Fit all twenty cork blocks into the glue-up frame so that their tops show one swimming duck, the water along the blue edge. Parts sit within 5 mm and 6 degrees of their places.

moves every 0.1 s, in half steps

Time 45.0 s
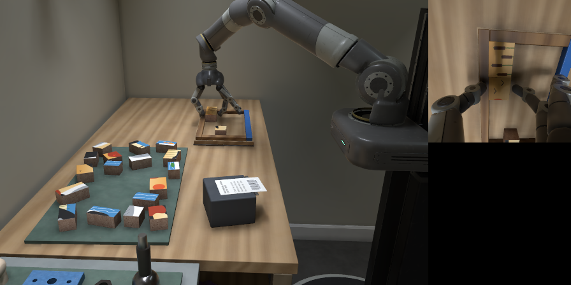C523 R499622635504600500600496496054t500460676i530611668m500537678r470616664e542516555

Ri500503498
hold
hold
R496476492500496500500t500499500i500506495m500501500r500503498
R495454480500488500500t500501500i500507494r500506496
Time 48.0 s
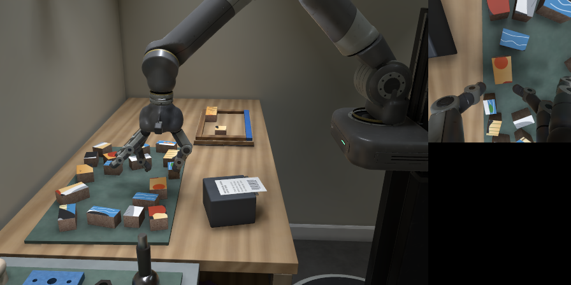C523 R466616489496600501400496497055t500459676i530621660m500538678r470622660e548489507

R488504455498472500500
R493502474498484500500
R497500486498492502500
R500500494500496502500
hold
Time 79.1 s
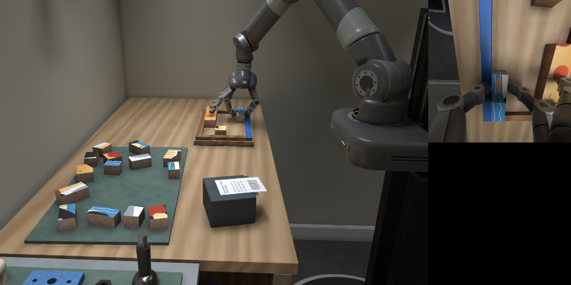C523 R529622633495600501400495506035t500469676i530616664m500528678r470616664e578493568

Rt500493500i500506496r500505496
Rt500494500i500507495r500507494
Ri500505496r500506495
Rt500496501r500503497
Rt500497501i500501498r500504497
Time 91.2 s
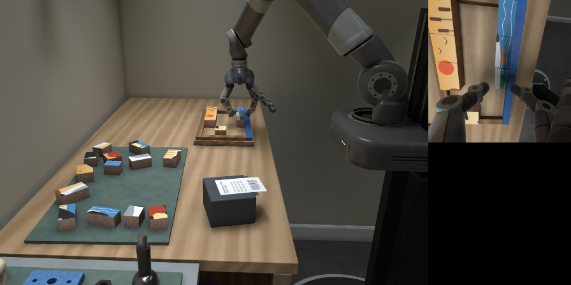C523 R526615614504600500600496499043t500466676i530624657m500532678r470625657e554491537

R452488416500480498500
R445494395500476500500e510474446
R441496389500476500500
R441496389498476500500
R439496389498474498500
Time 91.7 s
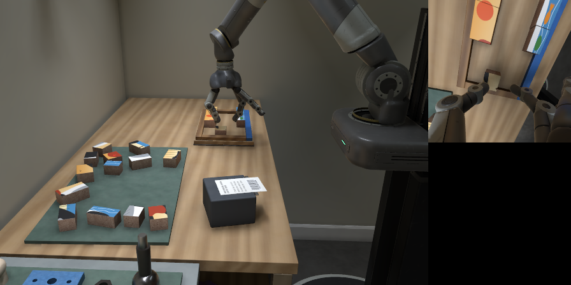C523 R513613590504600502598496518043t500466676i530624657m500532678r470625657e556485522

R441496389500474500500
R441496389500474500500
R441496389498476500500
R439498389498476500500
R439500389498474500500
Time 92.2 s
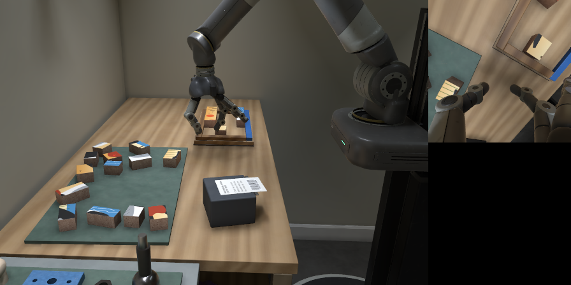C523 R497612559504600502591495541043t500466676i530624657m500532678r470625657e556483508

R441500389500474500500
R441500389500474500500
R439500389498474500500
R441502391498476500500
R441502391500476502500
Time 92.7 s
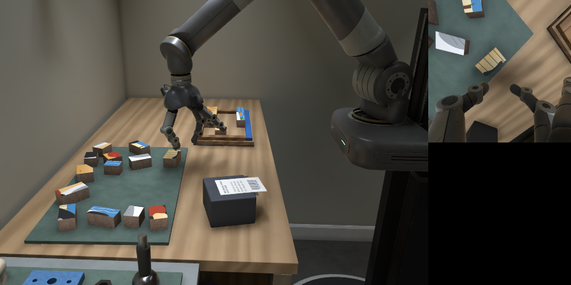C523 R478612526504600503577495564043t500466676i530624657m500532678r470625657e553487496

R441502389500474502500
R441504389498474500500e477528471
R441506389498474500500
R439506391500476502500
R441504389500476502500
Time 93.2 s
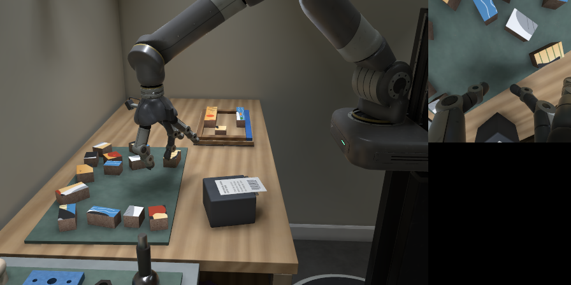C523 R462613495503600504559495580043t500466676i530624657m500532678r470625657e546496486

R441506389498474502500
R439508391498474502500
R441508391498474502500
R443508391500474500500
R448508404500478500500
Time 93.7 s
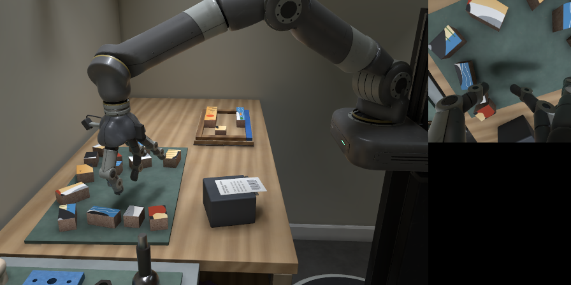C523 R446615464503600505538494593043t500466676i530624657m500532678r470625657e536514476

R456508420498482502500
R467504440498486502500
R476502457498490502500
R485502473498494502500
R493502488
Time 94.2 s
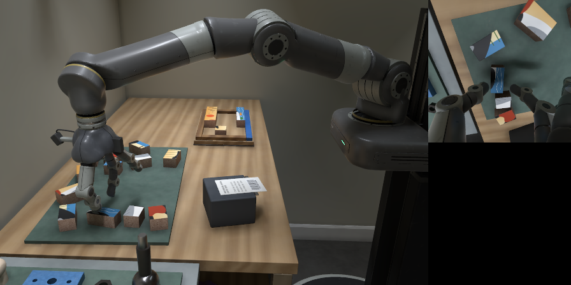C523 R437616449502600505526495596043t500466676i530624657m500532678r470625657e530530472

R496500496
hold
hold
hold
hold
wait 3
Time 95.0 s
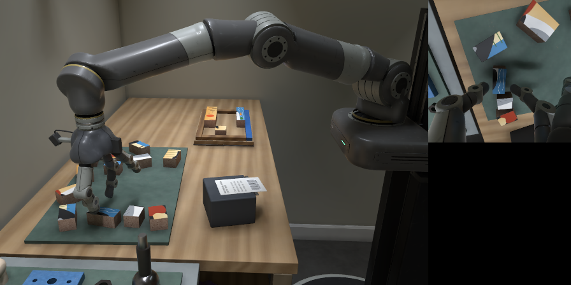C523 R437616448501600504526496596043t500466676i530624657m500532678r470625657e530530472

R498500502
hold
R500500500
hold
R502506500
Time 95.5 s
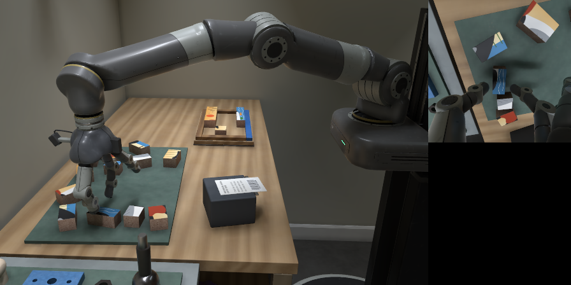C523 R437616448501600504526496596043t500466676i530624657m500532678r470625657e530531472

R502520500
R502530500
R500532500
R500526500
R500518500
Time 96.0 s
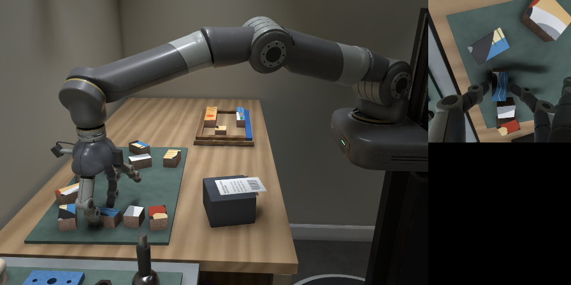C523 R437623448501600504526495596043t500466676i530624657m500532678r470625657e529533471

R500510500
hold
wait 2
Rt500506500m500494500
hold
Rt500506500
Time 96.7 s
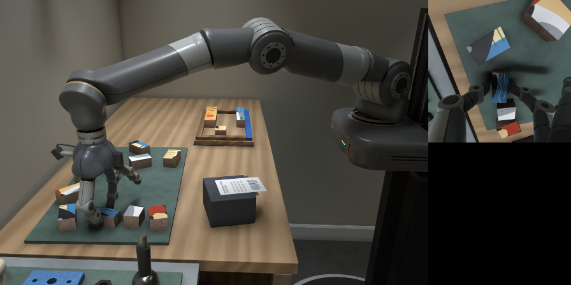C523 R437624448501600504526496596039t500468676i530624657m500530678r470625657e529534471

Rt500506500m500494500
Rt500506500m500494500
Rt500502499m500498499
Rt500502499i500497502m500496499r500497503
Ri500495504m500496498r500494505
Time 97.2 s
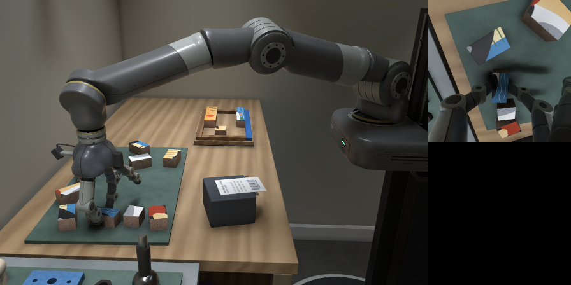C523 R437624448501600504526496596030t500472676i530624658m500526679r470625657e529534471

R502492500i500494505r500494505
R502476500i500495504r500497503
R502458504i500496503m500497499r500496503
R505446512500502500500
R515448529500506500500i500498501r500498502
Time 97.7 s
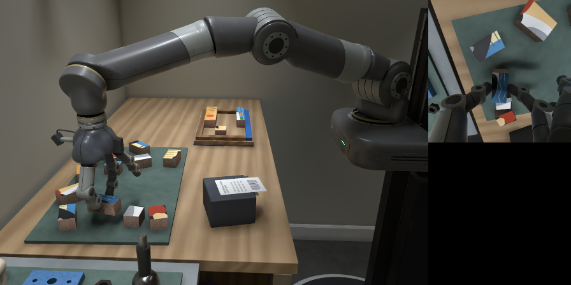C523 R438615450501600504527496596030t500472676i530616664m500526678r470616664e531528472

R530464547500512500500i500499501r500499501
R543480570500518500500
R552488590500522500500r500501499
R559492603500526498500
R563494607500528498500r500501499
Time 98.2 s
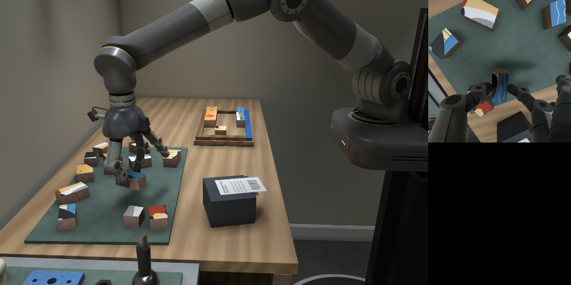C523 R451610473501600503546497589030t500472676i530616664m500526678r470618663e540506478

R563496607502528498500
R563496609502526498500r500498501
R563496609500526498500
R563496609500528498500
R563498609502528498500
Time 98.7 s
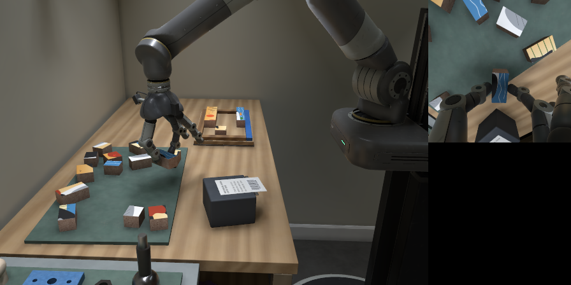C523 R469610503502600503567497574030t500472676i530616664m500526678r470615664e550491488

R563498607502526498500e528466541
R563498609502526498500
R563498609500528498500
R563500607500528500500
R563500607502526500500
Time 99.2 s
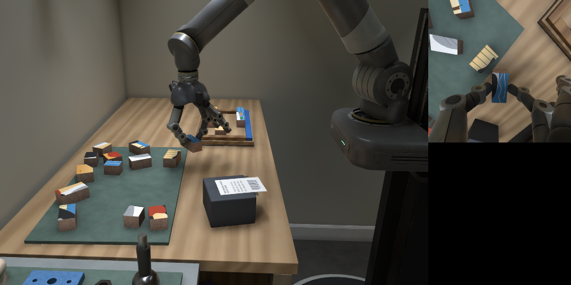C523 R486610533503600502584496554030t500472676i530616664m500526678r470616664e557483499

R563500609502528498500
R561500609500528498500
R561502607500526498500
R563502607500526500500
R565502609500528500500
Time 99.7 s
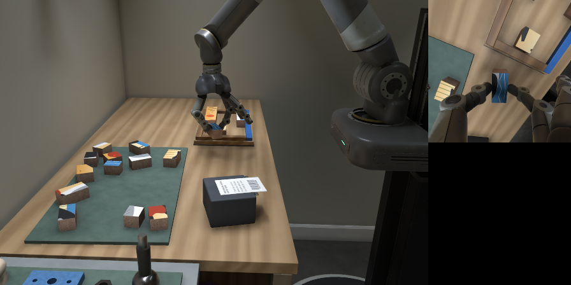C523 R504610562504600501595496530030t500472676i530616664m500526678r470616664e560480510

R563502609502528498500
R561504607502526498500
R563504607502526500500
R561504603500526500500
R552502590500524500500
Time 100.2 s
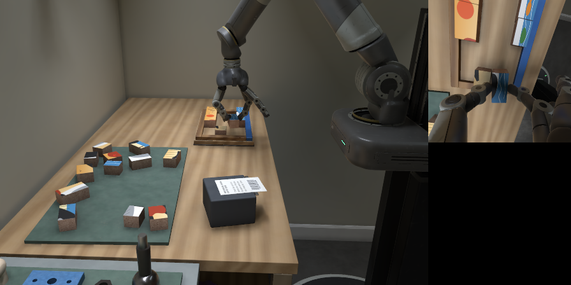C523 R521611591504600500600496505030t500472676i530616664m500526678r470616664e559483522

R541502570502518500500
R530502551502512500500
R522500535502508500500
R513500521502506500500
R506500510
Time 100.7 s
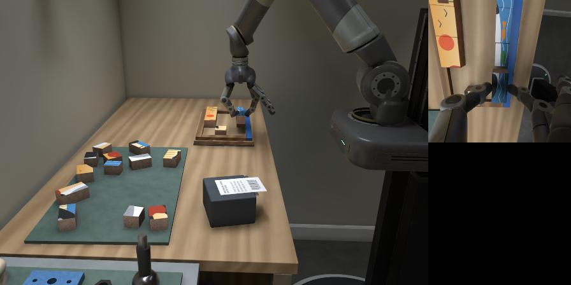C523 R527611602504600500600496496030t500472676i530616664m500526678r470616664e558485529

hold
hold
hold
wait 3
R502500498
hold
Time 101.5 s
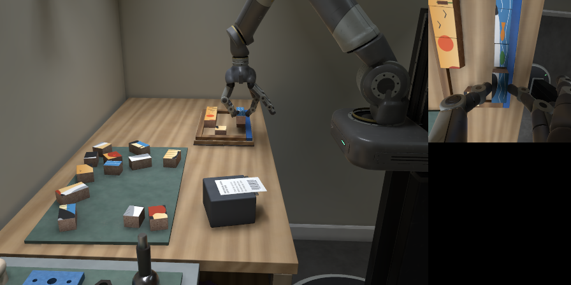C523 R527611602504600500600496496030t500472676i530616664m500526678r470616664e558485529

R500500500
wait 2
R500504500498502498500
R500508500496502498500
R498520500
R500530500
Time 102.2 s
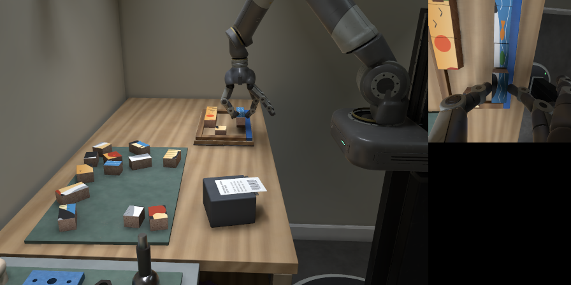C523 R527614602505600499600495495030t500472676i530616664m500526678r470616664e556486530

R500532500
R500526502
R504520502e499504512
R506516502
R502510502
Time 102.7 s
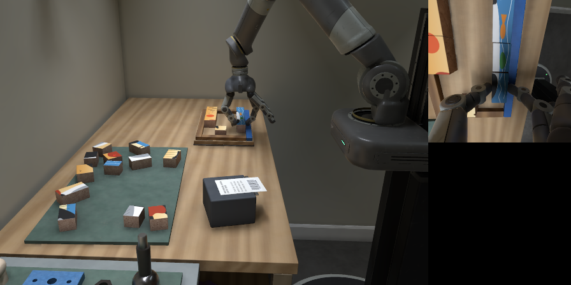C523 R528620603505600499600495495030t500472676i530616664m500526678r470616664e554489533

R500506500
R500502500
hold
hold
R500502500t500501500m500499500
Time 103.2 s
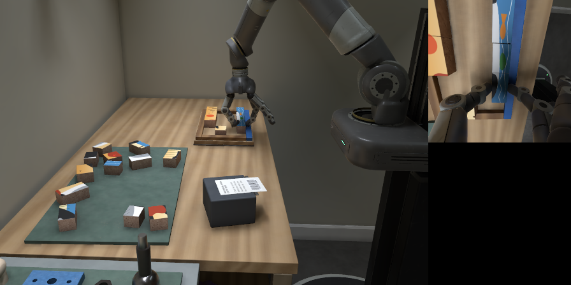C523 R528622603505600499600495495030t500472676i530616664m500526678r470616664e554489534

Rt500499500m500499500
Rt500498500m500501500
Rt500497500m500503500
Rt500496500m500504500
Rt500494500i500503498m500506500r500503498
Rt500496500i500506496m500504500r500506496
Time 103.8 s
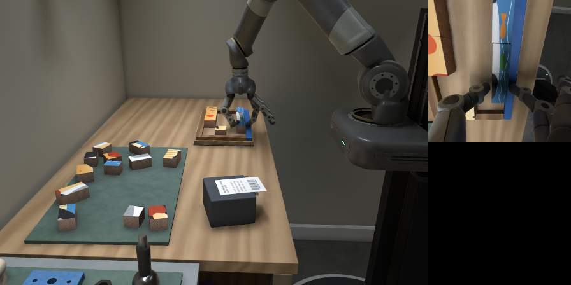C523 R528622603505600499600495495038t500468676i530616664m500530678r470616664e553490534

Ri500507495r500507495
Ri500505496r500505496
Ri500503497r500503497
hold
Ri500502498
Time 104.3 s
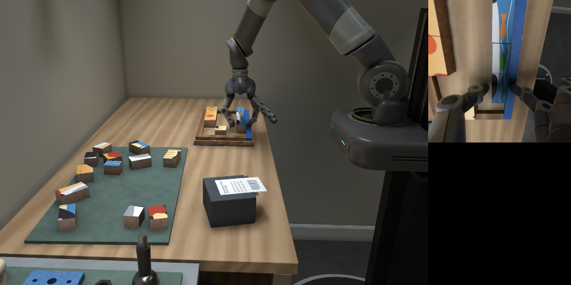C523 R528622603505600499600495495043t500466676i530621660m500532678r470621660e553490534

Ri500504496r500504496
hold
R496484496500498500500t500492500m500508500
R492460490500496500500t500483499m500516499
R481454471502490500500t500483499i500503497m500516499
R466470452502484500500m500511500
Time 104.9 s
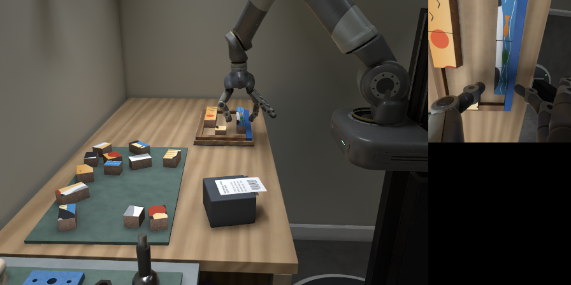C523 R527616601505600499600495497061t500457676i530622660m500542678r470622660e556486530

R449486430502476500500m500505500
R436492411504468500500
R428494399504466500500
R427496397504464500500
R426498399504464500500i500503497
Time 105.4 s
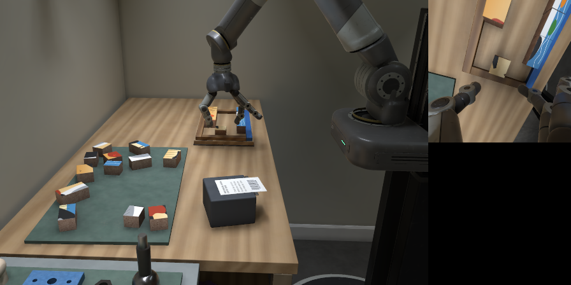C523 R508613576504600504596495528078t500448676i530621660m500549678r470622660e558482516

R428496399504464502500
R428496399504464502500
R428496399504464502500i500503497
R428498399502466504500
R428498399502464504500
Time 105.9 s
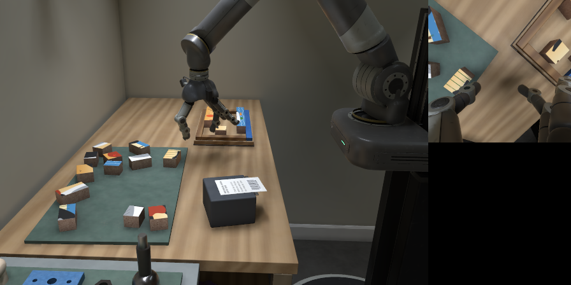C523 R488612548500600509581495558078t500448675i530619662m500549678r470622660e557483503

R428500399502464504500i500503497
R428500399502464504500
R428500399502464504500i500503497
R428500399502464504500i500507494
R428502399502464504500e479522475
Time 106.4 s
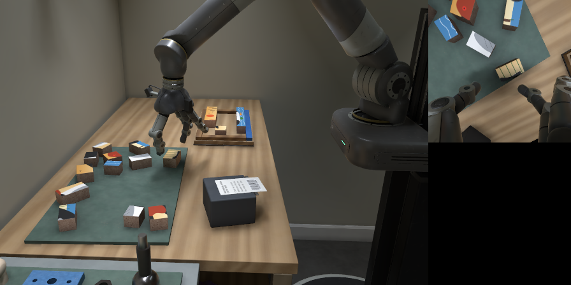C523 R471612523494599510559495580078t500448675i530617663m500549678r470622660e552488493

R428504401502466506500
R428504401502466506500i500503497
R428504399500464506500
R428504401500464506500
R428504403500464506500
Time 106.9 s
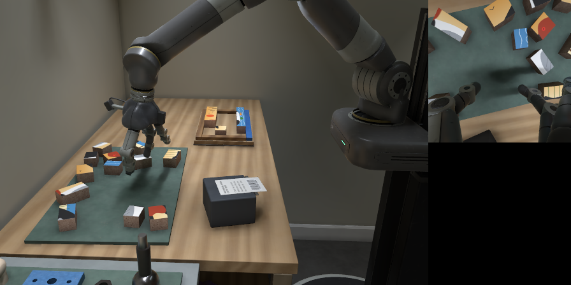C523 R449613492487599508526495596078t500448675i530624657m500549678r470622660e545497486

R428506401500464506500
R428508401500464506500
R428508401498464506500
R426508401498464506500
R432506411498468506500
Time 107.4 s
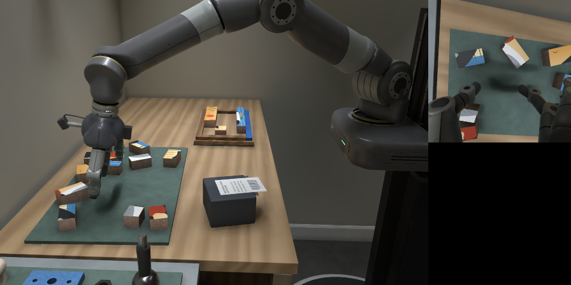C523 R431614467481598503495496600078t500448675i530624657m500549678r470622660e534515479

R441506421498472506500
R455506440498478506500
R466504454498484504500
R477502473498488504500
R487502485
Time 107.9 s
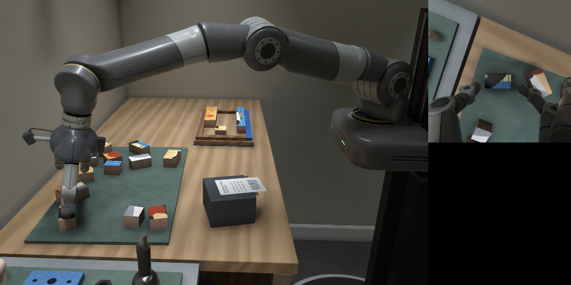C523 R417616449478598498473496596078t500448675i530624657m500549678r470622660e527534477

R492500494498498502500
hold
hold
hold
hold
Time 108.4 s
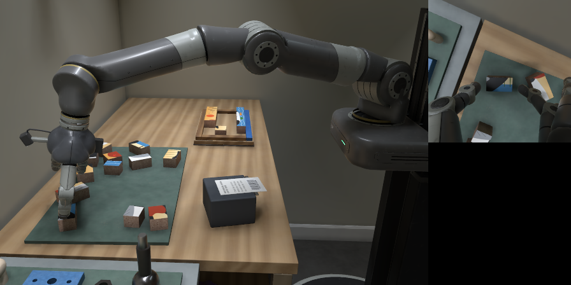C523 R416616448477597497472496596078t500448675i530624657m500549678r470622660e526535477

hold
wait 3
R498514502
R498526504502500500500
R500534502
R500530500
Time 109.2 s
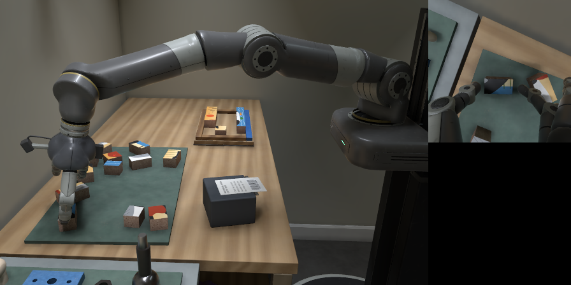C523 R416621448477597498472495596078t500448675i530625657m500549678r470622660e526538476

R500524500
R500514502
R500506500
R500500500
hold
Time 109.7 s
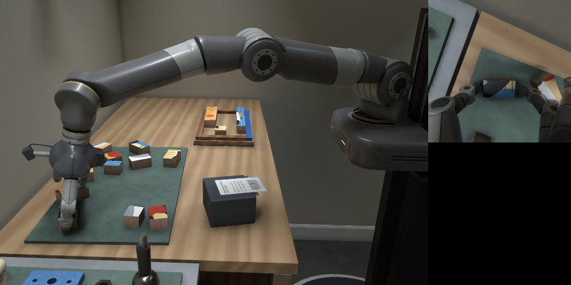C523 R416624448477597498472495596078t500448675i530625657m500549678r470622660e525539476

hold
Rt500505500m500495500r500503497
hold
Rt500505500m500495500
Rt500505500m500495500
Rt500505500m500495500
